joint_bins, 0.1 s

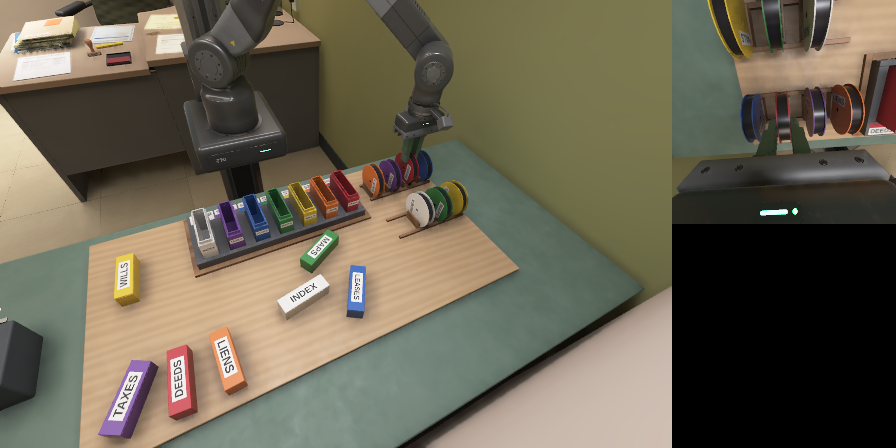R joints -53 46 82 1 51 51, 431 381 105, -1 1 -100, 2 -100 -1, 17. Torso joints 459. Base. Camera 942 -89 575, -59 31 -75, 42 91 4

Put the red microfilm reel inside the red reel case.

128 121 126 128 138 128 33 128 128 128 128
